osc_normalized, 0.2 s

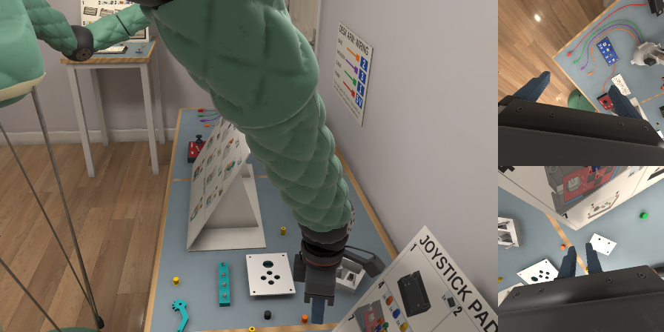R 311 -750 897, 2 -2 -100, -82 -57 0, 19. L 906 236 1119, 2 1 -100, 0 -100 -1, 110. Base. Camera -167 -1056 1503, 61 62 -49, 71 -70 0

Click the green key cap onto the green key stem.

[-0.222, -0.186, -0.001, 0.014, 0.004, -0.042, 0.65, 0.000, 0.000, 0.000, 0.000, 0.000, 0.000, -1.00, 0.000, 0.000, 0.000]
